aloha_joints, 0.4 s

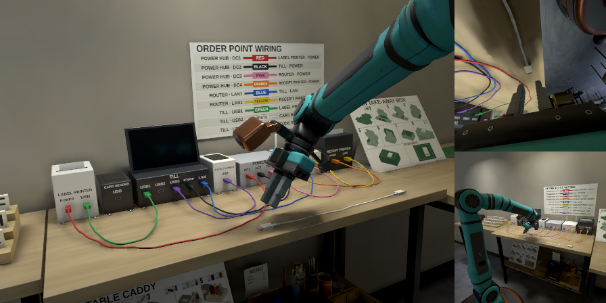R joints 5 -3 117 36 76 -114, 585 77 67, -6 57 -82, -99 -11 -1, 22. Camera -97 413 330, 93 -32 -19, -34 -94 -5
[0.095, -0.046, 2.041, 0.623, 1.331, -1.984, 0.20]

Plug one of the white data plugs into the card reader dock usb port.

[0.090, -0.036, 2.061, 0.622, 1.307, -1.997, 0.20]
